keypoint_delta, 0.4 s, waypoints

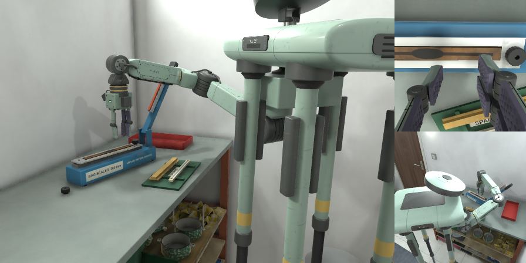R -281 293 1167, -1 100 0, 59 0 81, 40. Base. Camera 436, 0 24 97, 100 -1 0

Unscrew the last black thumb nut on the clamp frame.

R538506568486501518517500484 B500500500
